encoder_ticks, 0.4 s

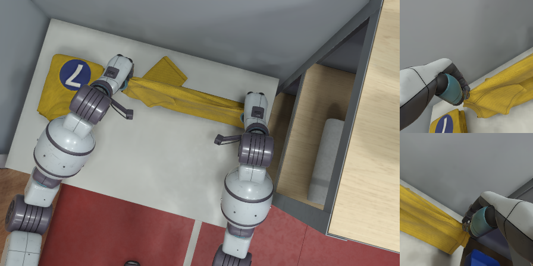R joints 74 12 -7 85 11 -88 7, 932 -258 960, 7 0 -100, 100 -4 7, 0, tips 22 55 151, 30 71 154, 6 66 152. L joints 83 18 -30 80 23 -83 22, 953 145 965, 7 0 -100, -100 4 -7, 0, tips 19 -53 151, 26 -69 154, 6 -67 153. Torso joints 421. Base. Camera 736 -137 2134, 8 1 -100, 21 -98 0
2895,2187,1970,3013,2176,1043,2133,0,22,55,151,30,71,154,6,66,152,2988,2248,1711,2962,2308,1099,2302,0,19,-53,151,26,-69,154,6,-67,153,421,0,0,2048

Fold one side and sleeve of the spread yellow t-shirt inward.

2859,2191,1976,3064,2163,1115,2138,0,26,81,138,29,50,145,6,60,149,2953,2264,1715,3019,2268,1162,2321,0,25,-81,138,29,-47,145,7,-60,149,421,0,0,2048
